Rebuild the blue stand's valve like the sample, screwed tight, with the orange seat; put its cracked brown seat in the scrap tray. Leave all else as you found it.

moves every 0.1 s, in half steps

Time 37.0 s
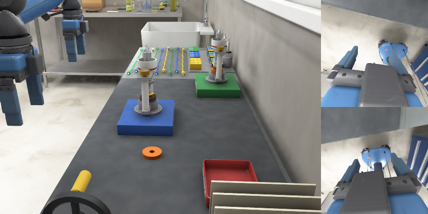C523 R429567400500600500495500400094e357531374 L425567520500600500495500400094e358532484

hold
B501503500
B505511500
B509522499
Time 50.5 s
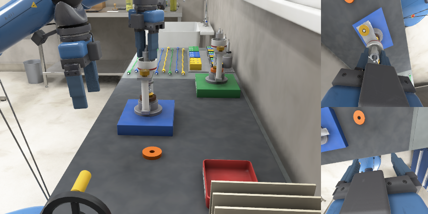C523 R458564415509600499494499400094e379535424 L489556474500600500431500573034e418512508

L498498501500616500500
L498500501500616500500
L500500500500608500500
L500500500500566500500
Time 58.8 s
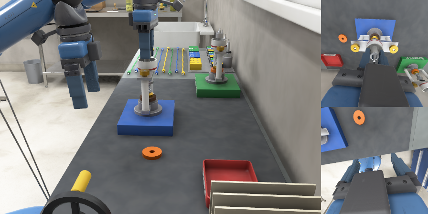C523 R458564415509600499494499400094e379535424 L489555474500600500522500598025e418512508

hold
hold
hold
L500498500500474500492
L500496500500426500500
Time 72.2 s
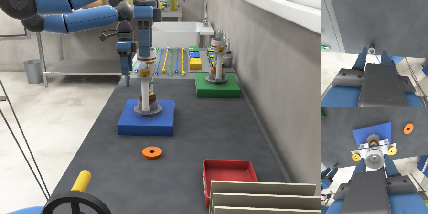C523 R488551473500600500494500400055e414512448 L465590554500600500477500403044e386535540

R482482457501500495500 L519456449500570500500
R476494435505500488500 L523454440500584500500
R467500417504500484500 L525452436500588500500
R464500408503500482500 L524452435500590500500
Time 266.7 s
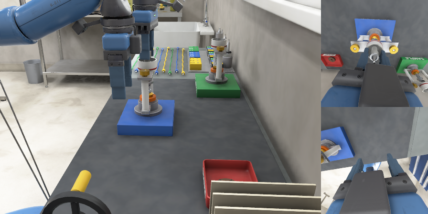C523 R478561416501600500493500400072e401526423 L489556474500600500521500598035e418513508

L500498500500490500500
L500498500500448500500
L500498500500406500500
L500500500500390500500
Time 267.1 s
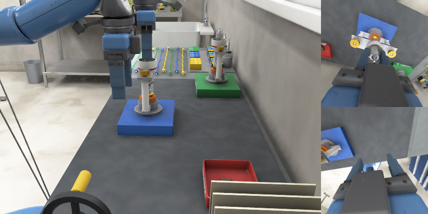C523 R478560416501600500493500400072e401526423 L489555474500600500483500599035e418512508

L500500500500386500500
L500500500500384500500
L500498500500384500500
L498498501500382500500
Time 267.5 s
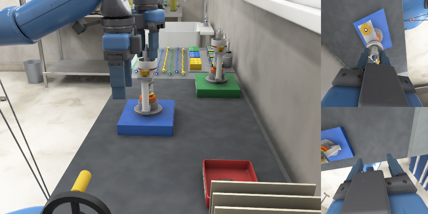C523 R478561416501600500493500400072e401526423 L489556474500600500413500549035e418512508

L498498501500382500500
L500500500500384500500
L500500500500384500500
L499500498500384500500
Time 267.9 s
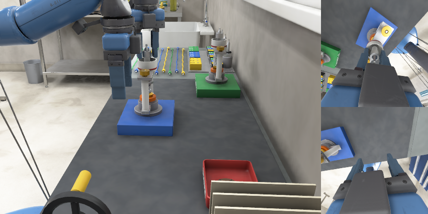C523 R478560416501600500493500400072e401526423 L489555474500600500407500462035e418513508

L499500498500384500500
L498500501500384500500
L498498501500384500500
L500498500500384500500
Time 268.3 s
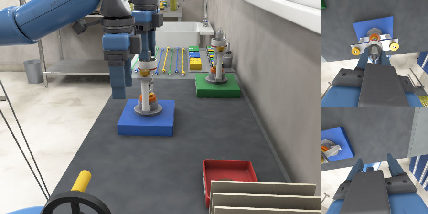C523 R478561416501600500493500400072e401526423 L489555474500600500472500404035e418513508

L500500500500384500500
L500500500498384501500
L500500500498384501500
L500498500500384500500
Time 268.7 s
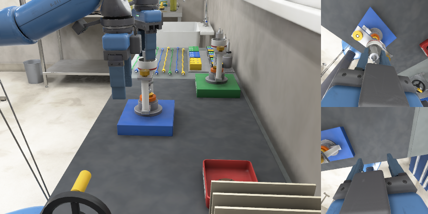C523 R478561416501600500493500400072e401526423 L489556474499600500557500418035e418512508

L498498501500384500500
L498498501500384500500
L500500500500384500500
L500500500500384500500
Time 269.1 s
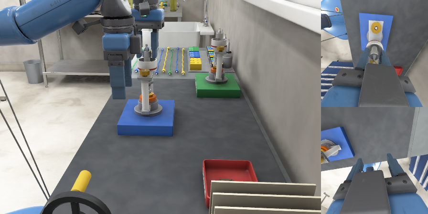C523 R478560416501600500493500400072e401526423 L489555474500600500600500493035e418512508

L500500500500384500500
L500500500500384500500
L500500500500392500500
L498498501500434500500
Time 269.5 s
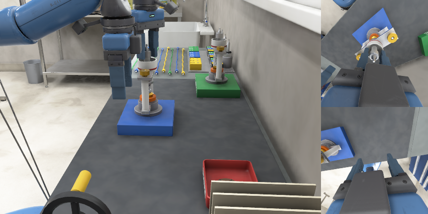C523 R478561416501600500493500400072e401526423 L489556474500600500569500572035e418513508

L498498501500478500500
hold
hold
L500500500500500500485
hold
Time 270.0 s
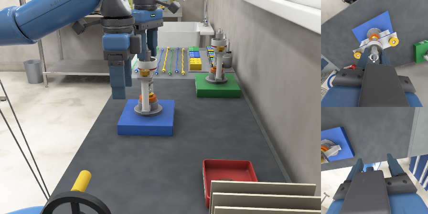C523 R478561416501600500493500400072e401526423 L489555474500600500562500579035e418513508

hold
hold
L500498500500508500500
L500498500500550500500
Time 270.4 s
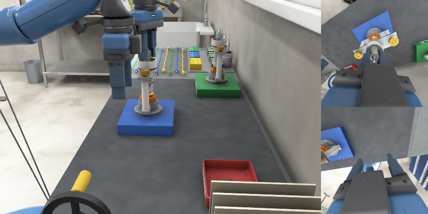C523 R478561416501600500493500400072e401526423 L489556474500600500564500577025e418513508

L500498500500594500490
L500498500500612500500
L500498500499616498500
L500498500499616498500
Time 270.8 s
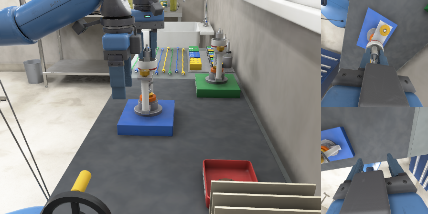C523 R478561416501600500493500400072e401526423 L489556474500600500600500508025e418513508

L500500500500616500500
L500500500499616498500
L500500500499616498500
L500498500499616498500
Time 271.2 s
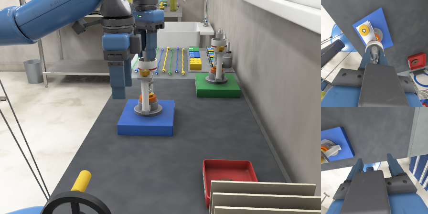C523 R478560416501600500493500400072e401526423 L489556474500600500569500427025e418512508

L500498500499616498500
L500498500499616498500
L500498500499618498500
L500498500499616498500
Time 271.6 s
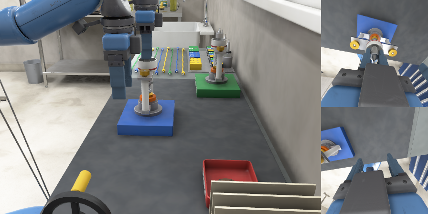C523 R478561416501600500493500400072e401526423 L489556474500600500486500401025e418513508

L500498500499616498500
L500498500499618498500
L500498500499616498500
L500498500500616500500
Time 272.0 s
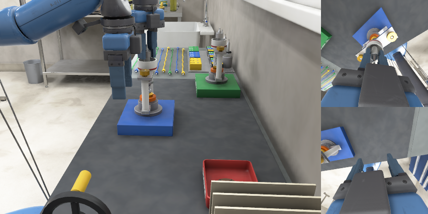C523 R478561416501600500493500400072e401526423 L489556474500600500414500449025e418513508

L500498500500616500500
L500498500500616500500
L500498500500616500500
L500498500500616500500
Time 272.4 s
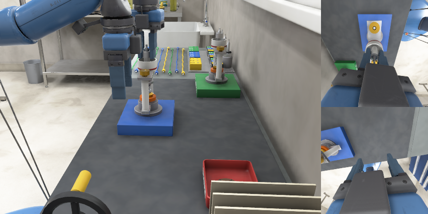C523 R478561416501600500493500400072e401526423 L489556474500600500407500536025e418513508

L500498500500616500500
L500498500500616500500
L500500500500616500500
L500500500500616500500
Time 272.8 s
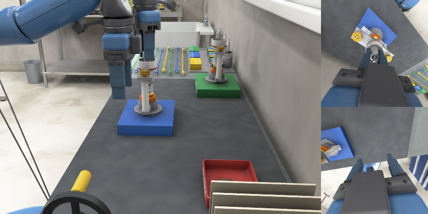C523 R478560416501600500493500400072e401526423 L489556474500600500469500595025e418513508

L500500500500608500500
L500498500500568500500
hold
L500498500500504500500
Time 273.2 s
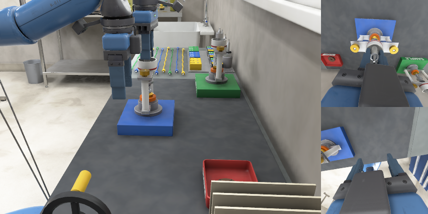C523 R478561416501600500493500400072e401526423 L489556474500600500521500598025e418513508

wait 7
L499498498500500500510
hold
hold
hold
hold
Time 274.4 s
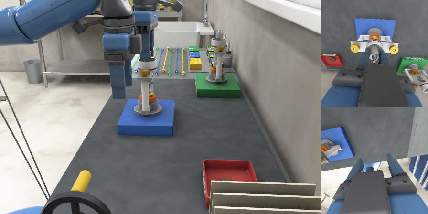C523 R478560416501600500493500400072e401526423 L489556474500600500521500598035e418513508

hold
L498500501500472500500
L499500503500424500500
L501500502500394500500
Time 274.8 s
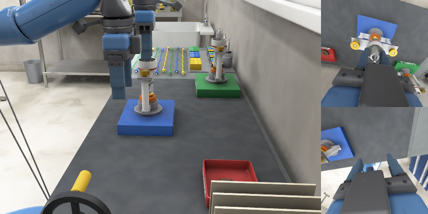C523 R478561416501600500493500400072e401526423 L489556474500600500494500600035e418513508

L500500500500386500500
L499498498500384500500
L499498498500384500500
L500498500500384500500
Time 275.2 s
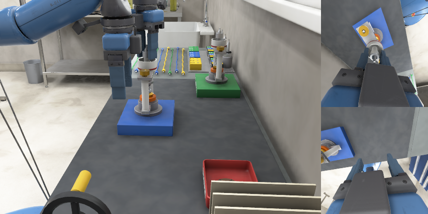C523 R478561416501600500493500400072e401526423 L489556474500600500419500558035e418513507

L498500501500384500500
L498500501500384500500
L500500500498384501500
L500498500498384501500
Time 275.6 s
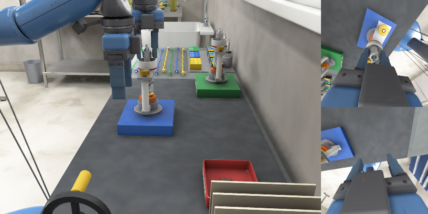C523 R478561416501600500493500400072e401526423 L489556474500600500404500473035e418513508

L500498500500384500500
L500500500500384500500
L498500501500384500500
L498500501500384500500
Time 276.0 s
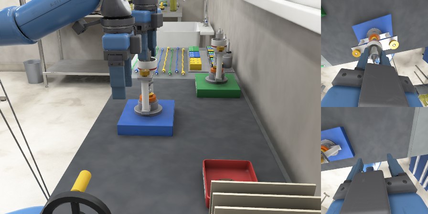C523 R478561416501600500493500400072e401526423 L489556474500600500461500408035e418513508

L500500500500384500500
L500500500500384500500
L500498500500384500500
L500498500498384501500
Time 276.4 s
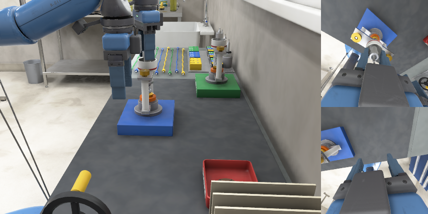C523 R478561416501600500493500400072e401526423 L489556474500600500548500412035e418513507

L500498500500384500500
L498500501500382500500
L498500501500384500500
L500500500500384500500
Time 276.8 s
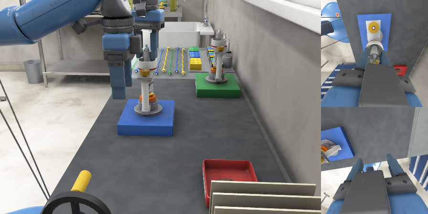C523 R478561416501600500493500400072e401526423 L489556474500600500598500482035e418513508

L500498500499384498500
L500498500500384500500
L500500500500384500500
L500500500500410500500
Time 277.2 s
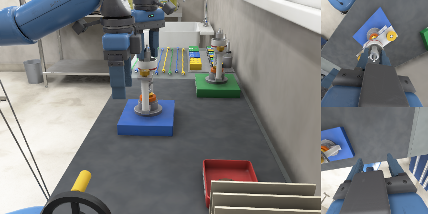C523 R478560416501600500493500400072e401526423 L489556474500600500575500566035e418512508

L497500499500458500500
hold
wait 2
L500498500500500500485
hold
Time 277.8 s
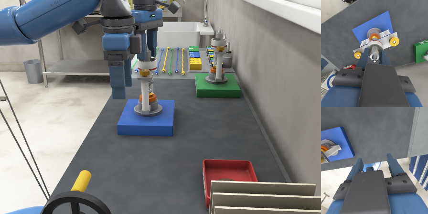C523 R478561416501600500493500400072e401526423 L489555474500600500561500579035e418513508

hold
hold
hold
hold
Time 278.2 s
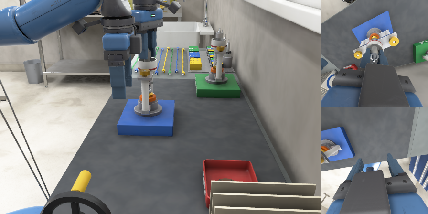C523 R478561416501600500493500400072e401526423 L489555474500600500561500579025e418513508

L498500501500526500500
L498500501500570500500
L498500501500598500490
L500500500500606500500
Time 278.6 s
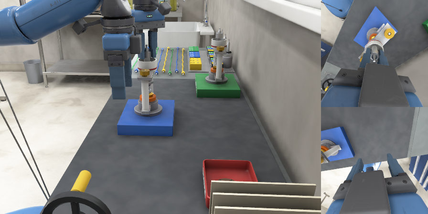C523 R478561416501600500493500400072e401526423 L489556474500600500594500534025e418513508

L500500500500608500500
L500500500500608500500
L500500500500608500500
L500500500500608500500
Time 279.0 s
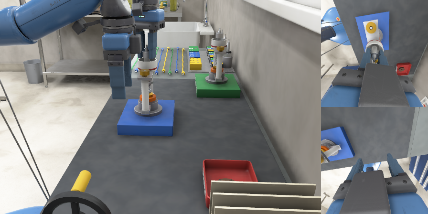C523 R478560416501600500493500400072e401526423 L489556474500600500588500453025e418513508

L500500500500608500500
L500500500500608500500
L500500500500608500500
L500500500500608500500
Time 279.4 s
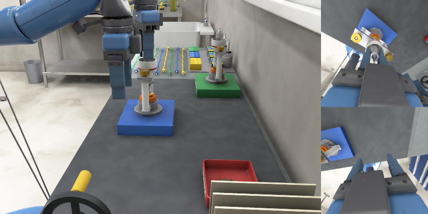C523 R478560416501600500493500400072e401526423 L488556474500600500525500403025e418513508

L502500499500608500500
L502500499500608500500
L502500499500608500500
L502500499500608500500
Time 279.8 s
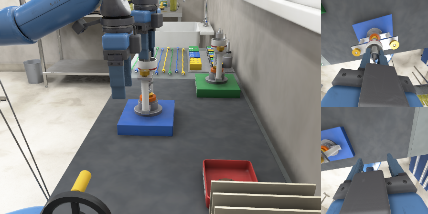C523 R477560416501600499493500400072e401526423 L488556474500600500445500417025e418513508

L502500499500608500500
L501500497500608500500
L501500497500608500500
L501500497500608500500
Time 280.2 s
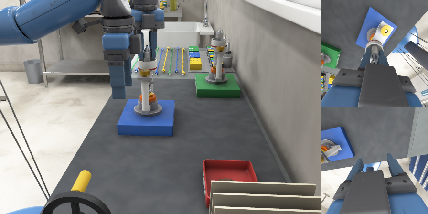C523 R478560416501600499493500400072e401526423 L489556474500600500401500485025e418513508

L501500497500608500500
L501500497500608500500
L499500498500608500500
L499500498500608500500
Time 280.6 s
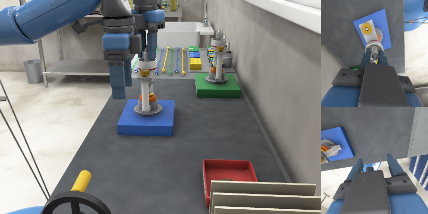C523 R478560416501600500493500400072e401526423 L489556474500600500422500563025e418513508

L499500498500608500500
L499500498500608500500
L499500498500608500500
L499500498500608500500
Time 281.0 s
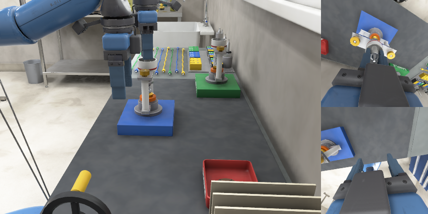C523 R478560416501600500493500400072e401526423 L489556474500600500494500600025e418513508

L499500498500584500500
L499500498500540500500
hold
hold
L497500499500500500510
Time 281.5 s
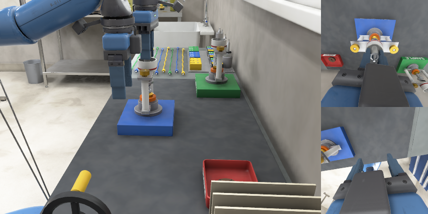C523 R478560416501600499493500400072e401526423 L489556474500600500522500598025e418512508

hold
hold
hold
L500498500500492500500
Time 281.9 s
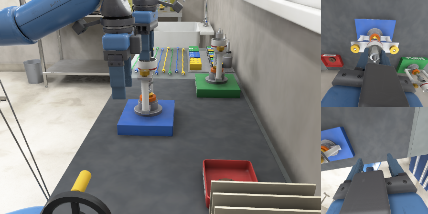C523 R478561416501600500493500400072e401526423 L488556474500600500521500598035e418513508

L500498500500452500500
L501500502500410500500
L501500502500392500500
L500500500500388500500
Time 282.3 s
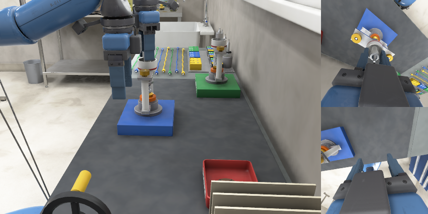C523 R478561416501600500493500400072e401526423 L489556474500600500455500590035e418513508

L500498500500388500500
L500498500500388500500
L498500501500390500500
L498500501500390500500
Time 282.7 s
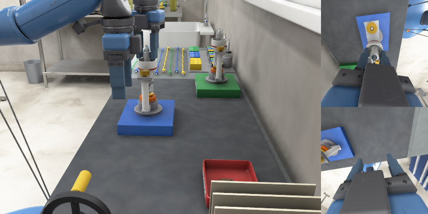C523 R478560416501600500493500400072e401526423 L489556474500600500403500525035e418513508

L500500500500388500500
L500498500500388500500
L500498500500390500500
L499500498500390500500
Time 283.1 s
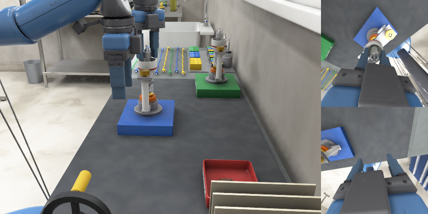C523 R478561416501600500493500400072e401526423 L489556474500600500418500443035e418513508

L499500498500388500500
L498498501500396500500
L498498501500436500500
L500500500
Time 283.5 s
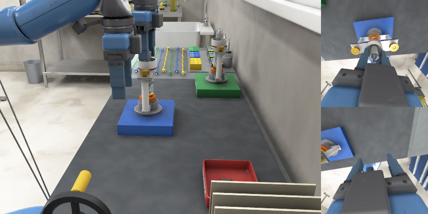C523 R478561416501600500493500400072e401526423 L489556474500600500465500406035e418513508

hold
hold
L500500500500500500465
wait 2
L498498501
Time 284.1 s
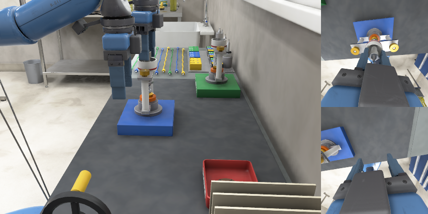C523 R478561416501600500493500400072e401526423 L489556474500600500465500406031e418513507

hold
hold
L499500498500508500500
L499500498500546500500
